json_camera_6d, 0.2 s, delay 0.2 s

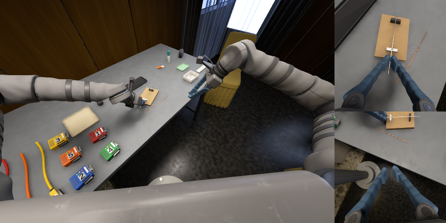R 129 -87 581, -49 45 74, 17 -79 59, 12. L -159 -55 705, 18 8 98, 94 26 -20, 0. Camera 1418, 0 -60 -80
{"right": {"position": [0.129, -0.087, 0.581], "rotation": [-0.855, -0.420, -0.306, 0.174, -0.786, 0.593], "gripper": 0.012}, "left": {"position": [-0.159, -0.055, 0.705], "rotation": [0.275, -0.961, 0.027, 0.944, 0.264, -0.196], "gripper": 0.000}}

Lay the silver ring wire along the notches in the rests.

{"right": {"position": [0.129, -0.087, 0.581], "rotation": [-0.855, -0.420, -0.306, 0.174, -0.786, 0.593], "gripper": 0.012}, "left": {"position": [-0.159, -0.055, 0.705], "rotation": [0.275, -0.961, 0.027, 0.944, 0.264, -0.196], "gripper": 0.022}}
